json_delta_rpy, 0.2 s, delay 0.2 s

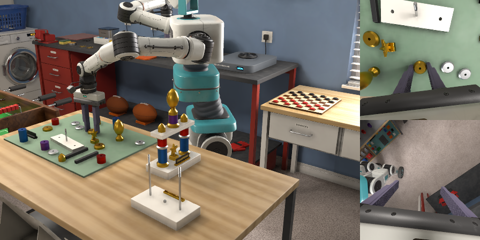R 138 -506 1093, 0 0 -100, 0 -100 0, 128. L 493 172 885, 0 0 -100, 83 -56 0, 40. Base. Camera 248 1740 1506, -7 -93 -35, -100 8 -1

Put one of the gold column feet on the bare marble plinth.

{"left": {"position": {"x": -5.2, "y": 11.0, "z": 41.5}, "rotation": {"roll": 0.0, "pitch": 0.1, "yaw": 0.7}, "grip": 0.23}}
